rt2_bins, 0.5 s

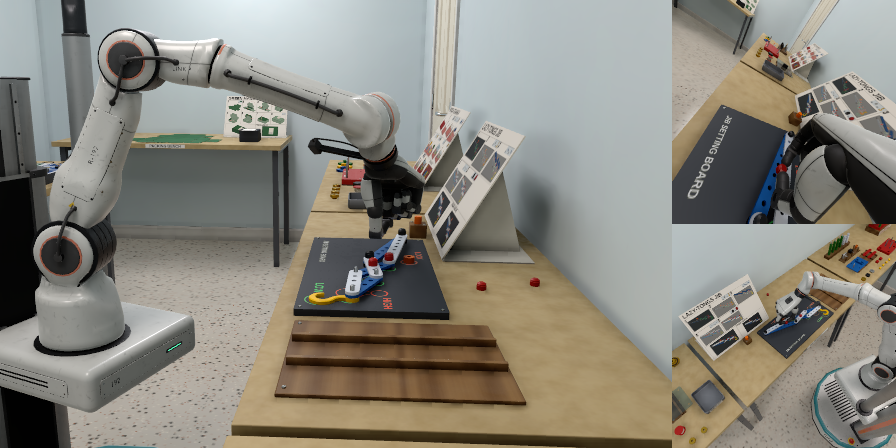R 527 361 50, 1 7 -100, -3 100 7, 3, tips 24 49 154, 26 81 157, 9 64 89, -14 61 80, -32 60 72. Base. Camera 937 -797 372, -40 89 -24, 91 41 1

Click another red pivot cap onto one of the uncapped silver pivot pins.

0 162 44 128 128 128 128 255 128 128 128 128 128 128 128 128 128 128 128 128 128 128 128 128 128 128
